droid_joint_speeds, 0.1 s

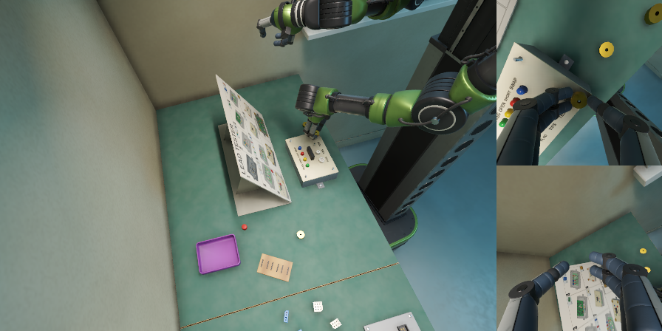R joints -18 -30 140 -66 -74 -146, 342 -334 396, 15 -64 -75, -82 34 -46, 29, tips 0 -23 145, 12 23 147, -12 22 147. L joints -58 12 59 40 -81 71, 242 -171 66, 0 1 -100, -92 -39 -1, 20, tips 0 20 144, 12 -18 145, -12 -17 145. Torso joints 833. Base. Camera 655 374 926, -13 -51 -85, -92 38 -9

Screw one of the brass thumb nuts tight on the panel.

[0.00, 0.00, 0.00, 0.00, 0.00, 0.00, 0.77, 0.000, 0.000, 0.000, 0.000, 0.000, 0.000, 0.000, 0.000, 0.000, -0.14, -0.40, 0.51, -0.21, 1.36, 1.87, 0.86, 0.000, 0.000, 0.000, 0.000, 0.000, 0.000, 0.000, 0.000, 0.000, 0.000, 0.000, 0.000, 0.00]
